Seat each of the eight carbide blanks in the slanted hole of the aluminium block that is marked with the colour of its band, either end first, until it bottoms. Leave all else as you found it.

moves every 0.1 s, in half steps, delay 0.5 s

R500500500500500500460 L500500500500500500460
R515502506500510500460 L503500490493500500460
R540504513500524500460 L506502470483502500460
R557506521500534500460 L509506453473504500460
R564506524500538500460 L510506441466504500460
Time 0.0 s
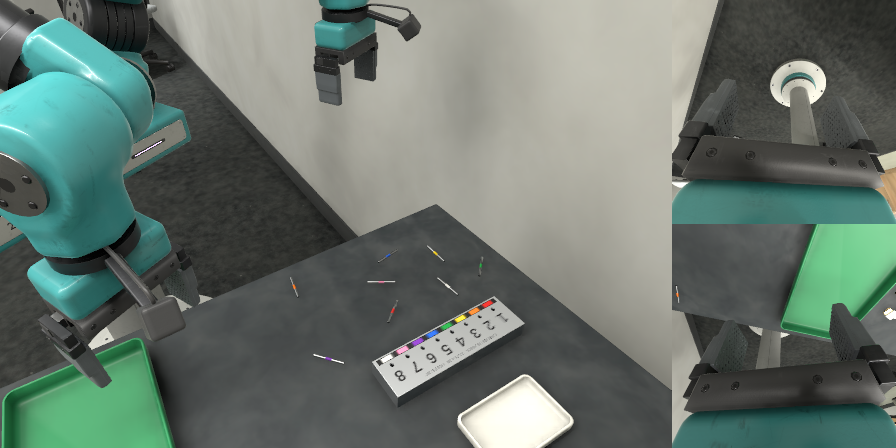C540 R450591317501600500444500417094 L501583430499600500444500417094

R567508523500538500460 L511506437460504501460
R569510524498538499464 L511506437460504501461
R569510524498538499500 L512506438461504499500
R569512524500540500500 L512504435458504500500
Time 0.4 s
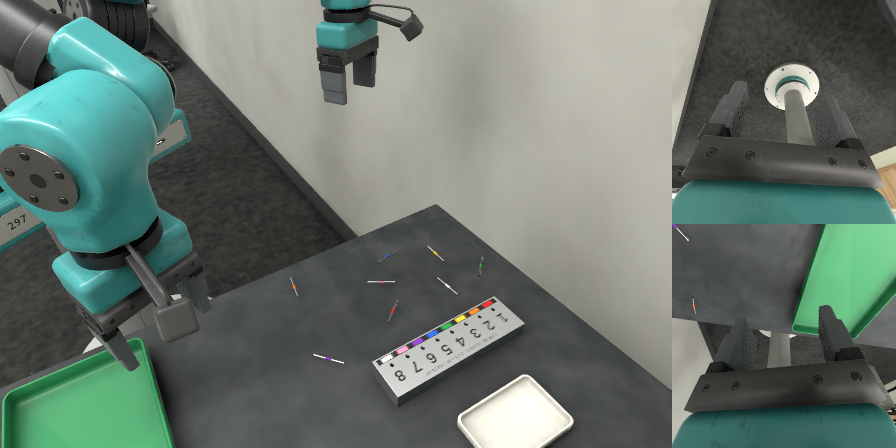C540 R457592320501600500432500427062 L502584424499599488443490419065

R567514523500540500500 L512506435460504501500
R567516523500538500500 L511506437460504501500
R564516524498538499500 L511506437460506501500
R561518521498538499500 L511504437460506501500
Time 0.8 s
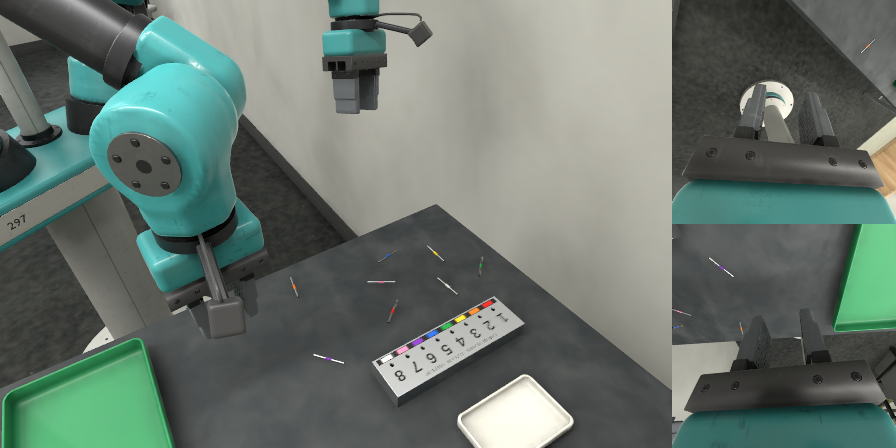C540 R470593324501600499415500447030 L504585412498593464441470425034

R559522520500538500500 L511506437460504501500
R558526522500538500500 L512506435460504501500
R553526518498538499500 L509504445466504500500
R549528518498538499500 L507502463476504500500
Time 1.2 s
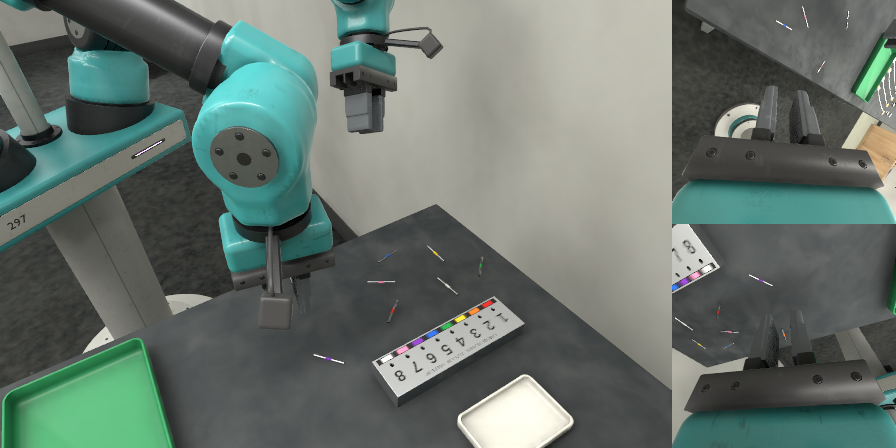C540 R485596330500600499403500475017 L506587398497578438439450439017

R543532516500538500500 L504500481484502501500
R540536513500538500500
R530532509500532500500 L501498498
R520524507500522500500
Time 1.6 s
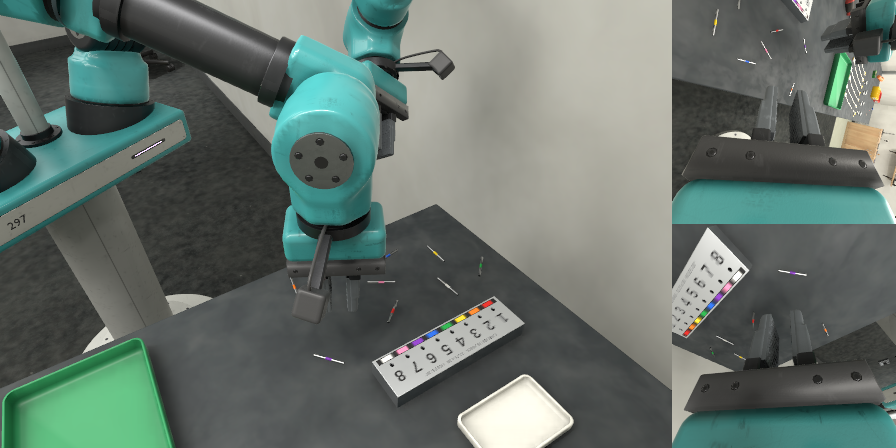C540 R498601334500600499400500504017 L509588384495558419437435457017

R509514504498512499500
hold
hold
R501504498
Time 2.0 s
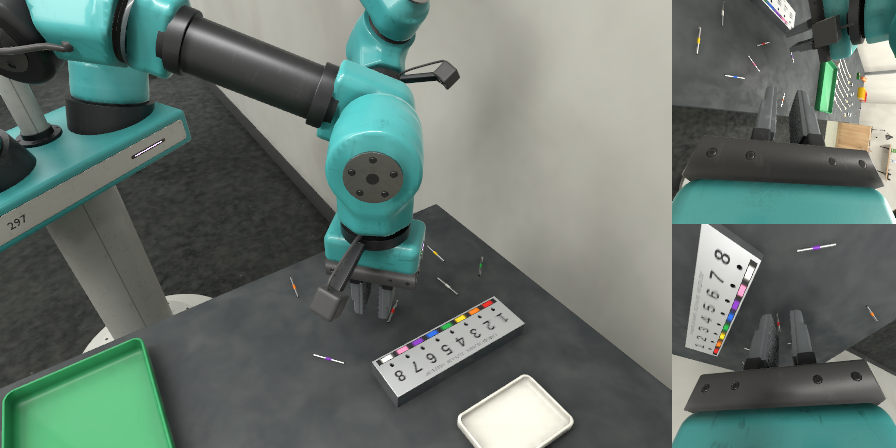C540 R507608338499600499405500532017 L510588380494550414437431464017

R504526501
R508550503
R505546503
R502526501
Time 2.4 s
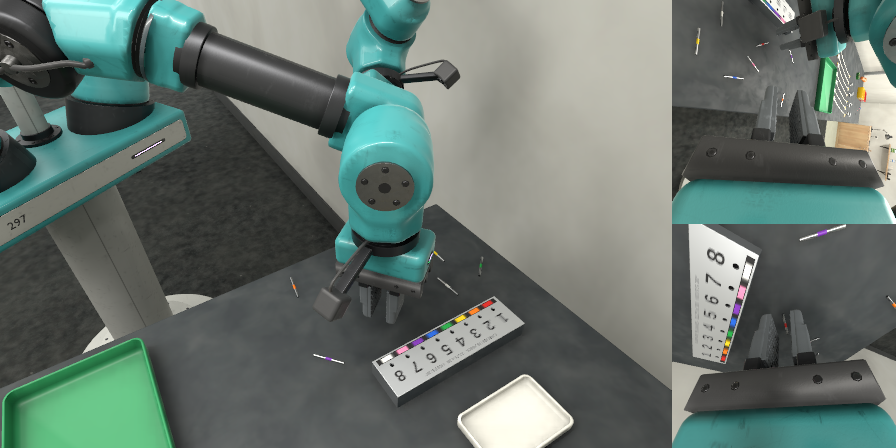C540 R509611338499600498408500540017 L510588380493550414437431464017

R500514500
R500508500
R500504500
hold
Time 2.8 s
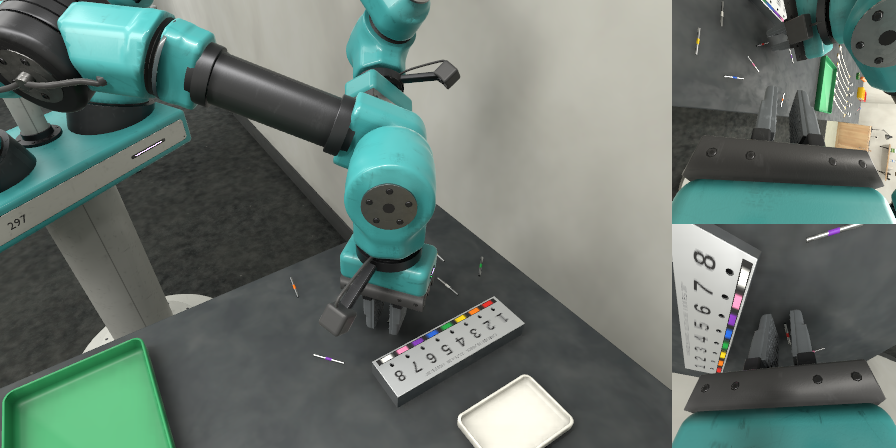C540 R510618339499600498408500540017 L510588380493550414437431464017

R500504500500500500483
hold
hold
hold
hold
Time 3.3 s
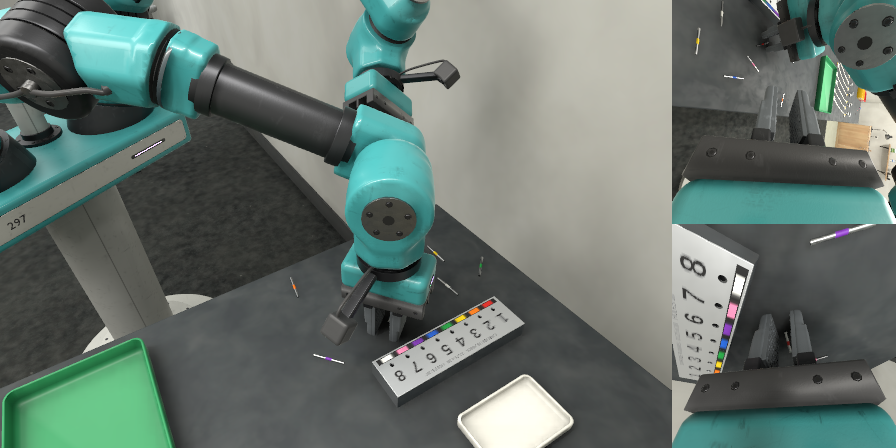C540 R510620339500600498408500540017 L510588380493550414437431464017

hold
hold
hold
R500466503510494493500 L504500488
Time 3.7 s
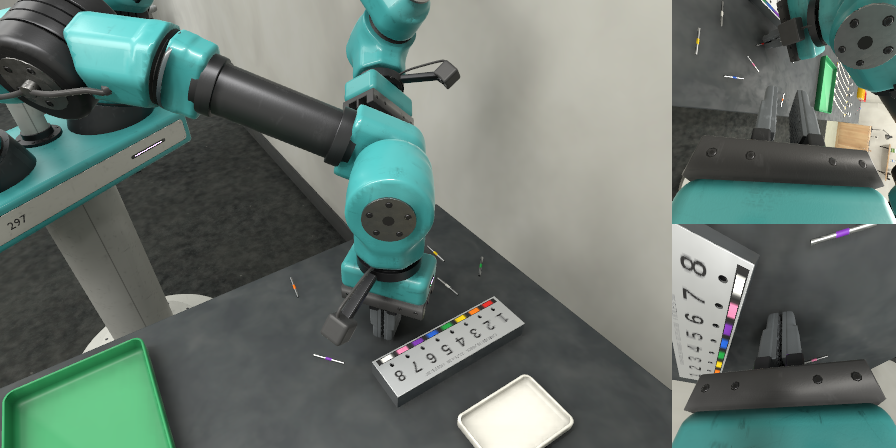C540 R510620339500600498408501540002 L510588380493550414437431464017

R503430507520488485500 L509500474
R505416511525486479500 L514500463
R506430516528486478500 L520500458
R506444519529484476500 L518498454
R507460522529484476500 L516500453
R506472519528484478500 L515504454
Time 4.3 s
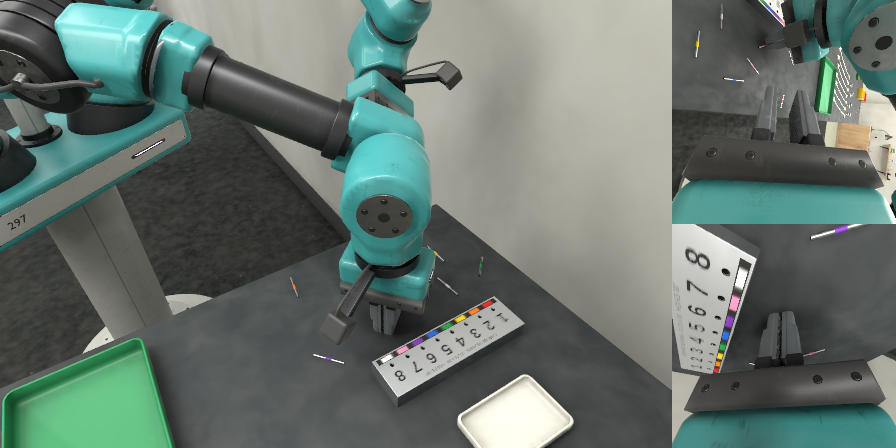C540 R510615339504600503407502537002 L510588378493550414437431464017

R506482516528484478500 L510510455
R505490513523488482500 L505510465
R504494508514492488500 L502508477
R500498503507496493500
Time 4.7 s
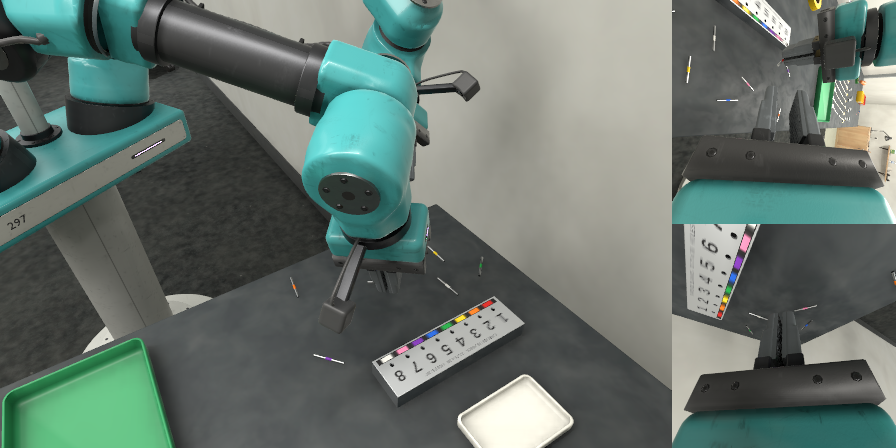C540 R511601344520594527404513526002 L514588367493550414437431465017

L500502497
L500500500498500499500
hold
hold
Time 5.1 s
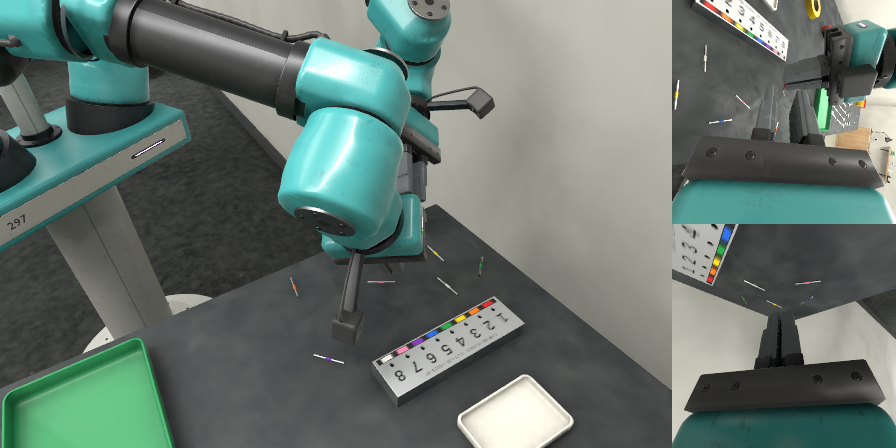C540 R512598347529585544404522520002 L516590360493550414437431464017

L497504483
L494508467501498498500
L494512467
L497512473
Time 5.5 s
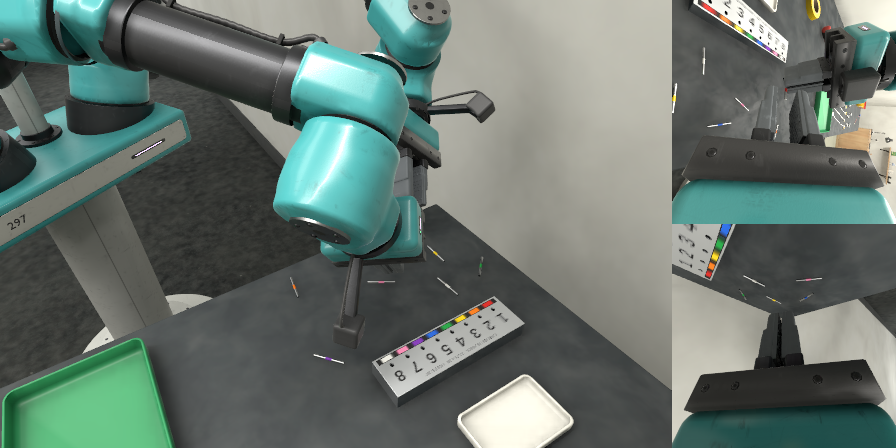C540 R512598347529584545405523520002 L516590359493550414437431465017

L498510482
L500504490
L501504496
hold
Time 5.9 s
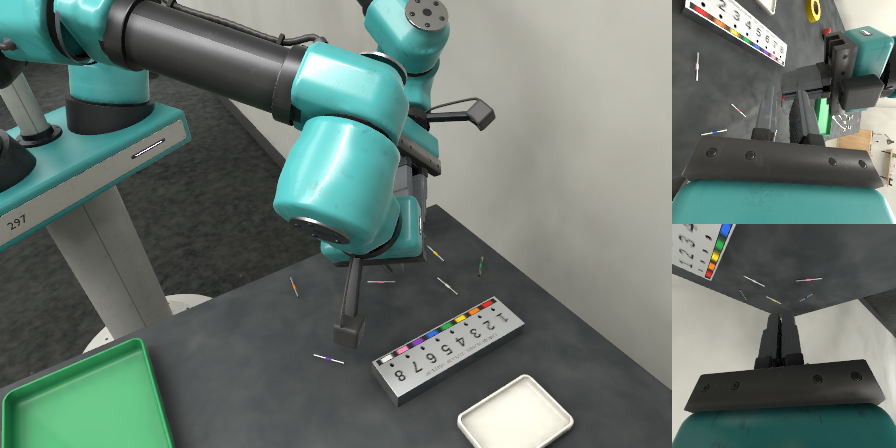C540 R512598347529584545405523520002 L515591354494550414437431464017

hold
L500500500500500500483
hold
hold
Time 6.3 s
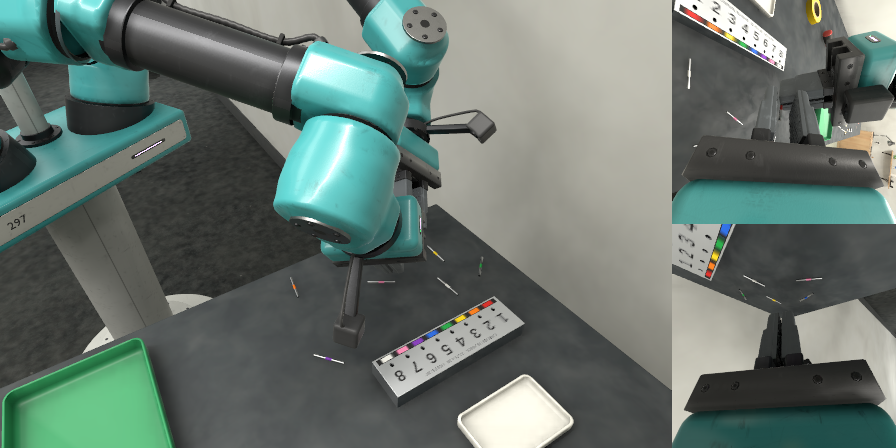C540 R512598347529584545405523520002 L515593351495550414437431464017

hold
hold
hold
R500500500500500500515
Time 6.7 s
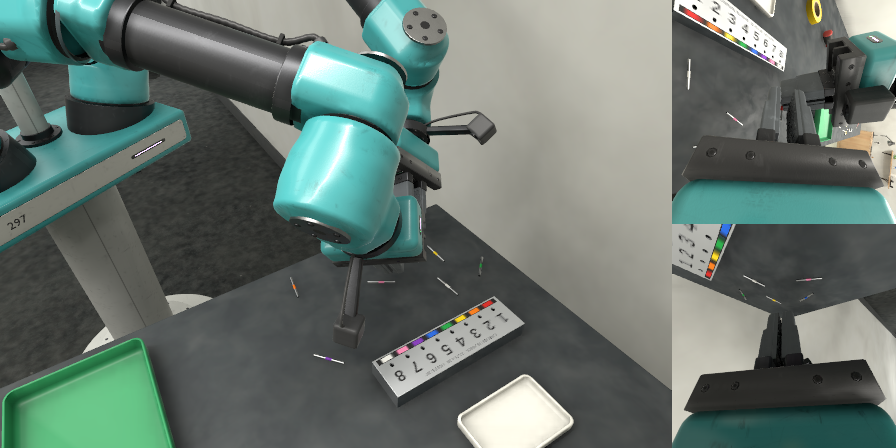C540 R512598347529584545405523520002 L515593351495550414437431464003

hold
hold
hold
R494498488 L507502497506502495500
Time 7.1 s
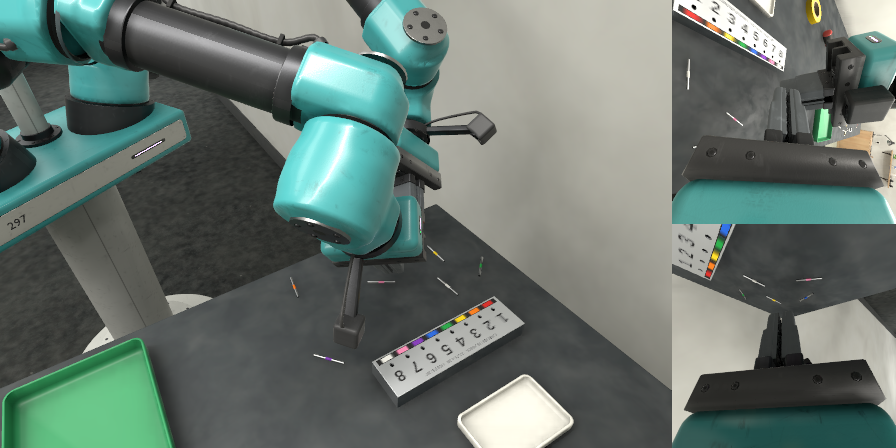C540 R512598347529584545405523520002 L515593351494550414437431464002

R480496469 L521504491519504484500
R458502465 L534506483528504478500
R430512485 L546510481530504475500
R411522505 L553514481530504472500
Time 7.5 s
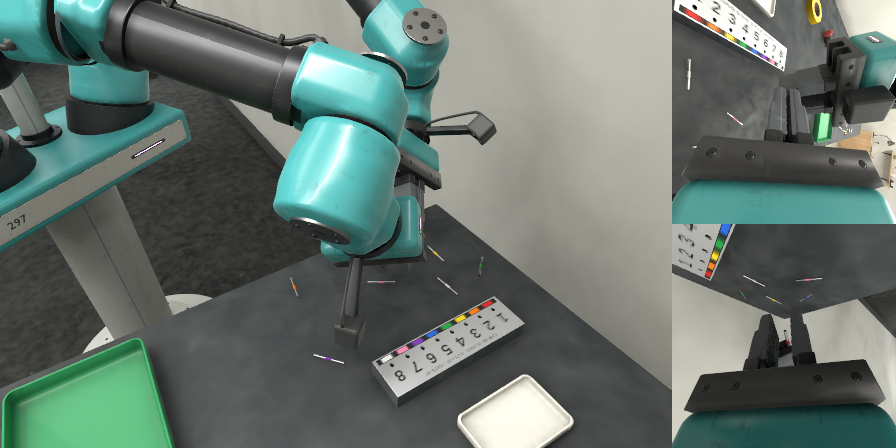C540 R512598347529584545405523520017 L515593351495550414437431464002

R408526523 L554518479529504474500
R421524525499500502500 L554522479529504474500
R445516515 L552526478529504474500
R465510507 L548530478530504472500
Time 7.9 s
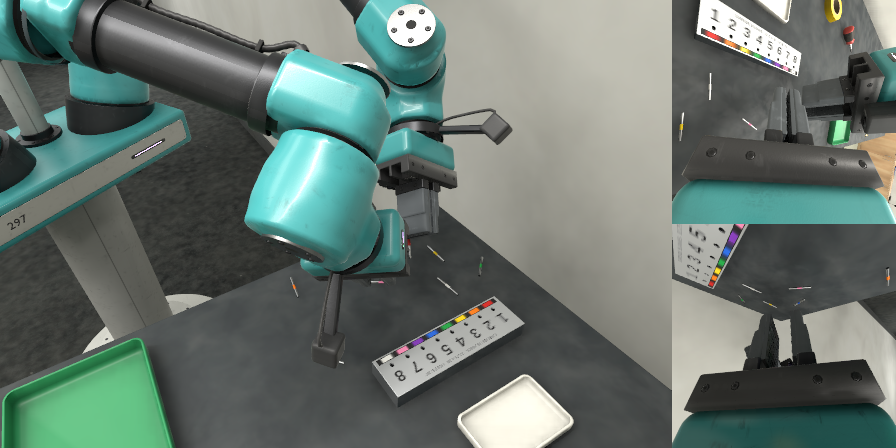C540 R506598341529584545405523520017 L520594349498563422428445457002

L541534477530504472500
L531530480526504477500
L519524487519502484500
L509514491511502488500
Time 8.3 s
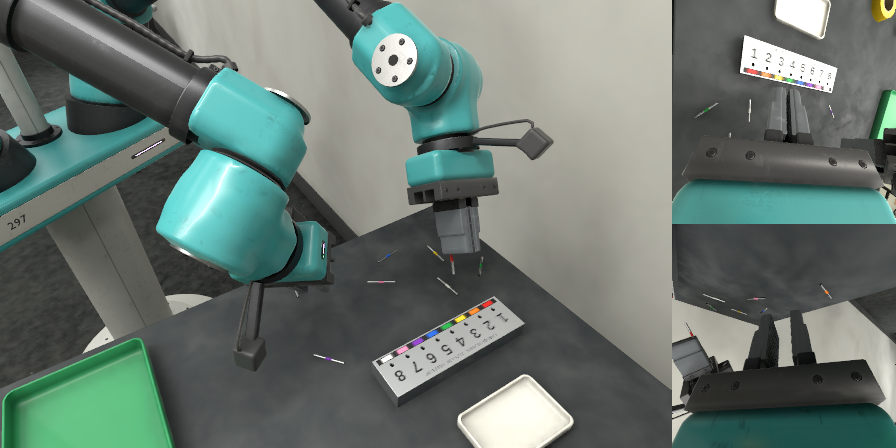C540 R488603345530585544405523520017 L532598345509577437418470452002

R500500500
hold
hold
L501504498
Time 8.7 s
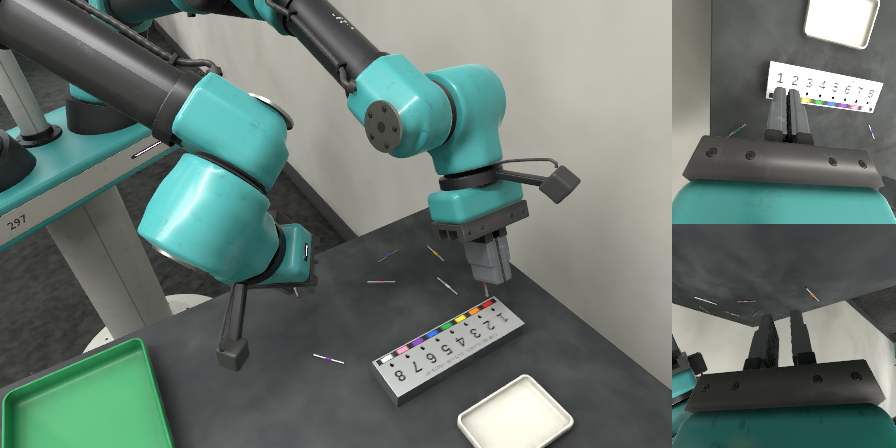C540 R485604346529585545405522520017 L540605340522586455413497451002

L503510495
L503510495
L502508497
L501506498
L500508500
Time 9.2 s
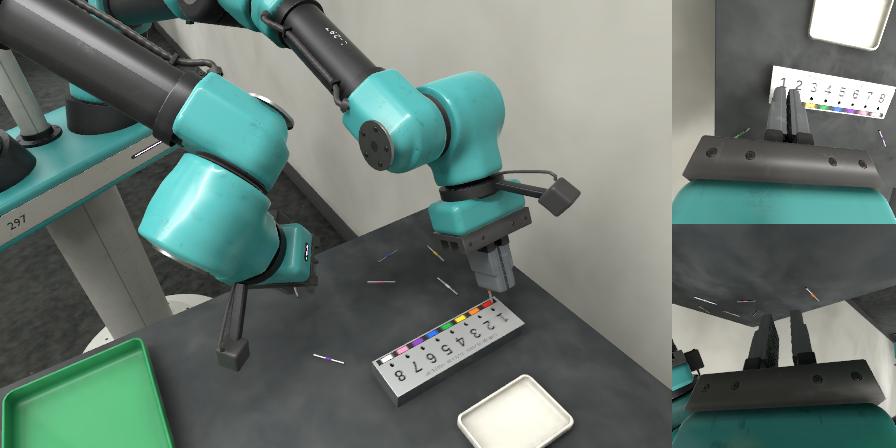C540 R485604346529585545405522520017 L540606340524587456412500452002

hold
L501504498
hold
hold
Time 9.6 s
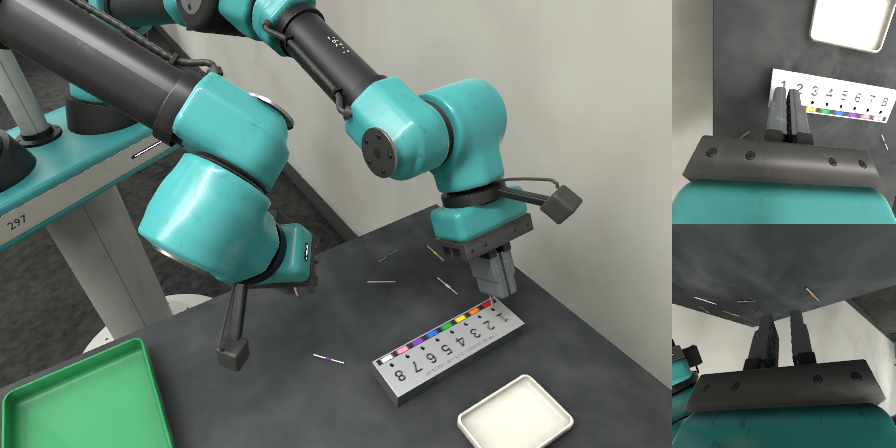C540 R485604346529585545405522520017 L541608339524587456412500452002

hold
L502508497
L505516493
L505516493
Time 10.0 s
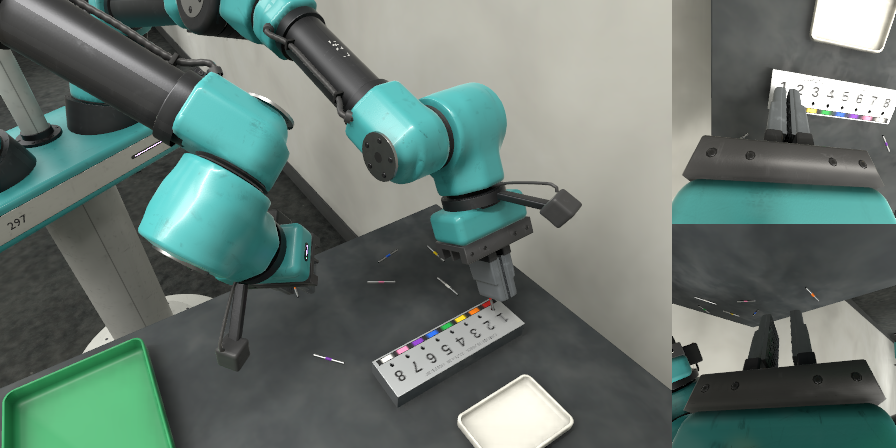C540 R485604346529585545405522520017 L541609339524587456412500452002

L503510495
hold
hold
hold
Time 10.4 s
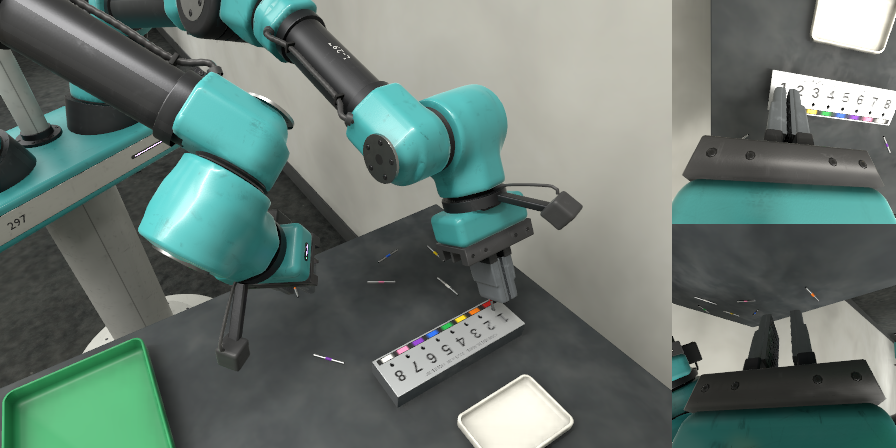C540 R485604346529585545405522520017 L541611338524587456412500452002

L500502500500498500511
hold
hold
hold
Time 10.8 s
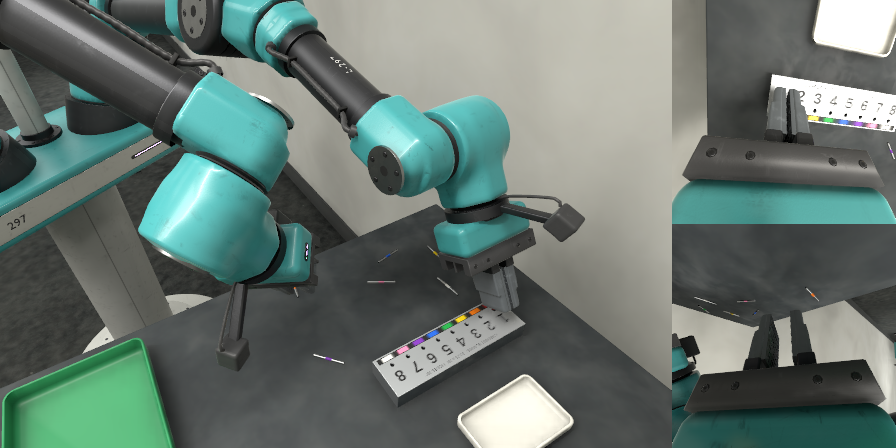C540 R485604346529585545405522520017 L542612337524587456412500452002

R499500502496498502500 L499486502
R499502504489492505500 L495466507
R499506509481484506500 L494456508492500504504
R495512511475478507500 L495462504481498516500
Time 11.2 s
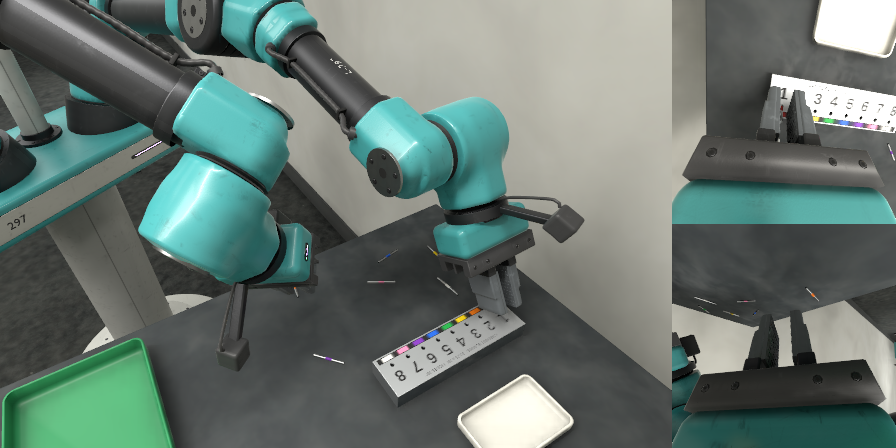C540 R485604346529585545405522520017 L542612337524587456413500451013

R495514511471476509500 L494472501474496523500
R495516511470476511500 L491484499471496526500
R495516511471478509500 L488496499471496526500
R494518508471476509500 L487504498471496526500
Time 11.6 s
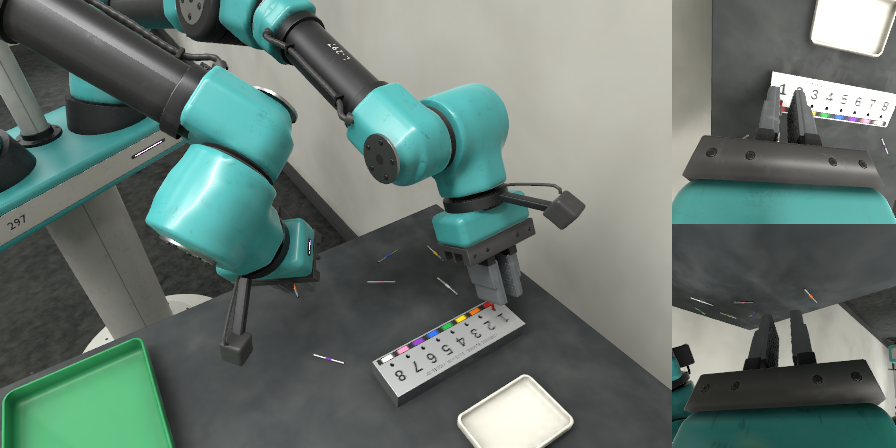C540 R484605347524589539403521512017 L541607338523586454413498451015

R495520507470476511500 L488508499471494526500
R495520507470476511500 L488508496470494525500
R497518508474480509500 L490506497471496524500
R499512504484486506500 L493504500479498519500
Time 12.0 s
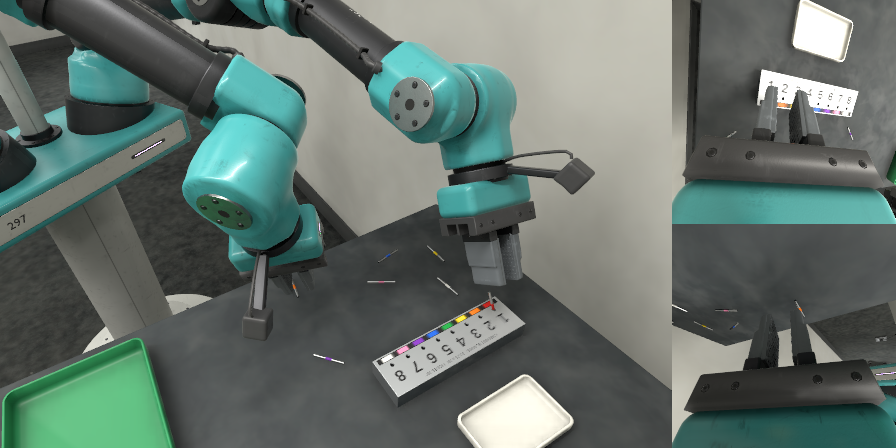C540 R483608349513596525401515493017 L540603338512579440417475451017

R499508502490492503500 L496502499485498514500
R500502500494496501500 L497500500
R500500500
R500500500500500500500
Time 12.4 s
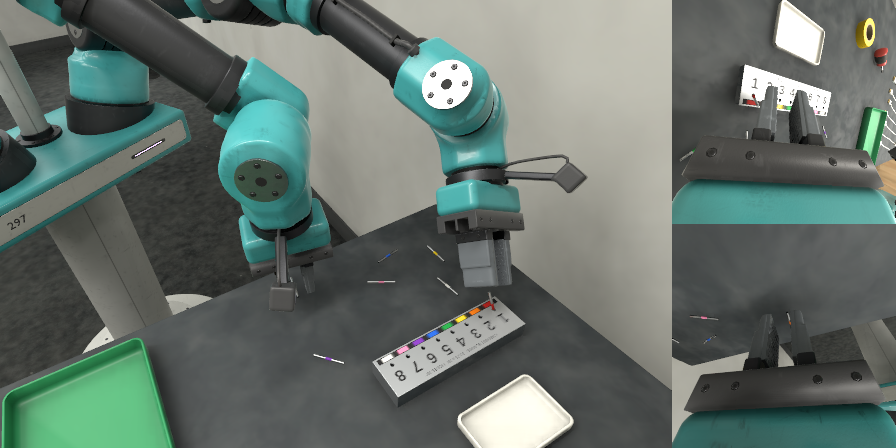C540 R482612351502600503404503472017 L537604337500564423427447456017

hold
R500508500
R498524499500498500500
R498532499
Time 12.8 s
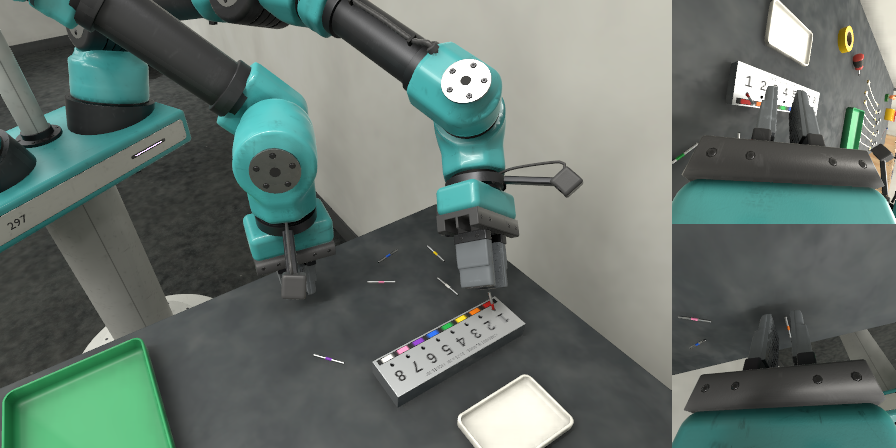C540 R482613351501600498405500467017 L536604338497558419431440459017

R498528499
R498518499
R500510500
R500506500
hold
